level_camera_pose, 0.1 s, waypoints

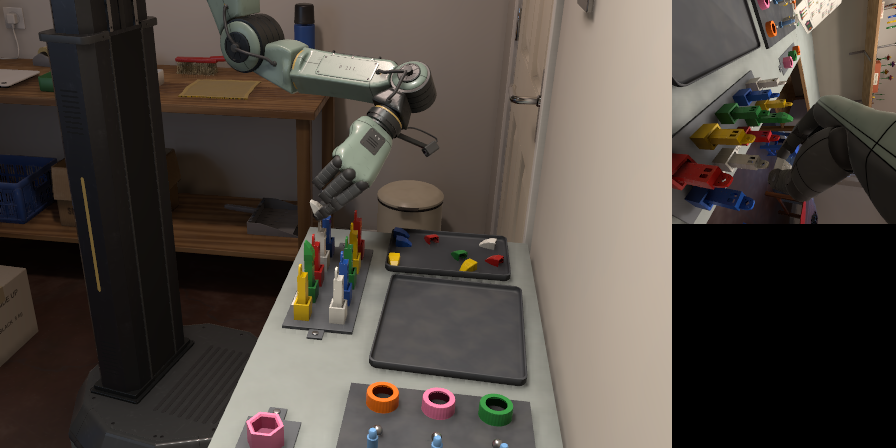R -17 494 1123, -64 76 9, -18 -3 -98, 7, tips 20 37 148, 21 72 150, 9 54 78, -13 51 69. Base. Camera 617, 0 42 91, 100 -1 0
R496624531436576509482497402007t500500500i500500500m500500500r500500500 B500500500

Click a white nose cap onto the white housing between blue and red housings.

R496625531436576507482495402000t501508498i501492497m500500499r500500499
